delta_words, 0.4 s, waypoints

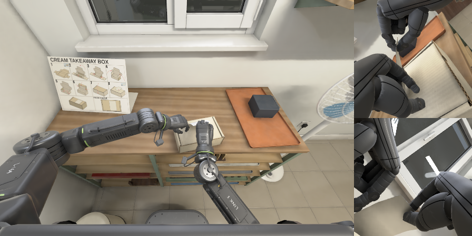R 103 475 344, 17 48 86, -11 -86 50, 0, tips 13 36 104, 14 43 105, 5 38 53, -8 35 47, -18 35 43. L 30 527 342, 25 95 16, -90 29 -31, 3, tips 12 -29 104, 14 -51 106, 5 -37 59, -8 -34 53, -18 -32 48. Base. Head 0 52. Camera 1403, 0 78 62, 100 0 0

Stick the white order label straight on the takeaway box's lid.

R right 9 down 35 near 18 tipaway 13 ccw 2 tipleft 3 open 1t502516493i503486493m500500500r500499501l501499501 L right 8 up 14 away 38 tipnear 5 cw 1 tipleft 14 open 5t500504500i499497500m500500504r500500503l500499502 B500501500
